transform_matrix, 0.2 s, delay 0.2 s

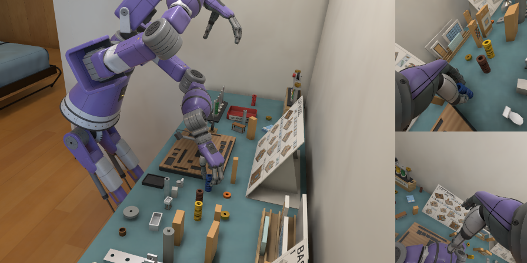R 462 -26 1304, 0 0 -100, 100 0 0, 96, tips 15 -12 123, 21 106 124, 4 106 125, -13 107 122. L 508 -257 848, 0 0 -100, -86 51 0, 26, tips 15 -27 125, 24 -68 125, 6 -67 126, -10 -40 66. Base. Camera 688 -1196 1552, -21 86 -47, 96 27 6
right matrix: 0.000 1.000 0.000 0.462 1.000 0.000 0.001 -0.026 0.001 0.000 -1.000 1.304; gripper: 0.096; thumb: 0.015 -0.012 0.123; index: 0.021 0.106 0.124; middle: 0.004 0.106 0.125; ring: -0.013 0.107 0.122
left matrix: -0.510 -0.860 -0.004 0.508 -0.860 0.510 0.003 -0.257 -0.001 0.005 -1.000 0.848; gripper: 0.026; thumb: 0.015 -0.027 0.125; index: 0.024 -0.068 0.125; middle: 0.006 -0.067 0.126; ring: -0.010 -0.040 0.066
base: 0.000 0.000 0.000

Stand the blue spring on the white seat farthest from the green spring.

left matrix: -0.500 -0.866 -0.004 0.508 -0.866 0.500 0.003 -0.257 -0.001 0.005 -1.000 0.848; gripper: 0.000; thumb: 0.019 -0.068 0.106; index: 0.021 -0.046 0.118; middle: 0.005 -0.047 0.117; ring: -0.010 -0.040 0.063
